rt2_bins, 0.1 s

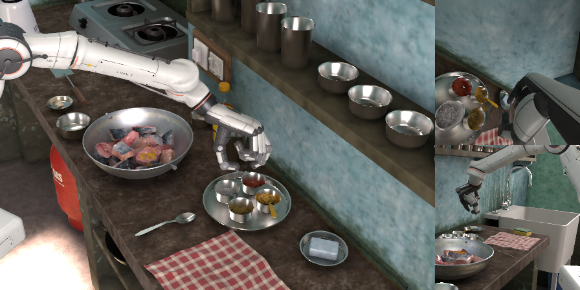R 535 -571 966, -27 -31 -91, 54 -83 12, 12, tips 24 43 155, 25 91 157, 9 62 105, -14 57 94, -30 55 84. Camera -538 -1079 1896, 71 39 -58, 50 -87 2

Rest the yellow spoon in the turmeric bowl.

0 127 130 130 128 128 128 232 128 128 128 128 128 128 128 128 128 128 128 128 128 128 128
